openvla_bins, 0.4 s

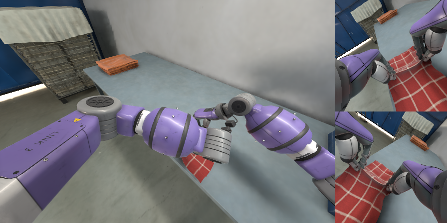R 144 85 538, -8 77 64, -79 -44 43, 0, tips 16 39 124, 21 51 126, 3 47 123, -13 47 122. L 67 141 477, 8 63 77, 69 52 -50, 0, tips 16 -38 124, 21 -51 126, 8 -53 124, -12 -47 122. Base. Head 0 45. Camera 1306, 0 -71 -71

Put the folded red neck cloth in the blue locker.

127 93 95 126 130 129 0 128 128 128 128 127 127 128 128 128 128 128 128 126 94 95 126 132 128 0 128 128 128 128 128 128 128 128 128 128 128 128 128 128 128 128 128
